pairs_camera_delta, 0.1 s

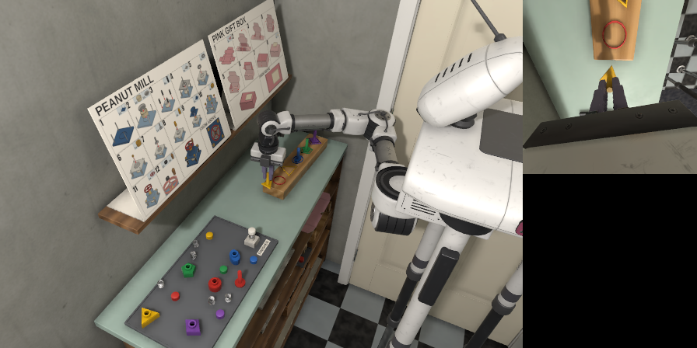R 24 5 1396, 0 74 68, 95 20 -22, 11. Base. Camera 1015, 1 -77 -64

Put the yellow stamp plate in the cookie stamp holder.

position x=+31 y=-28 z=+35 rotation rx=-0.1 ry=+5.8 rz=+4.8 grip=-11 | base forward=+0 left=+0 turn_left=+0.0
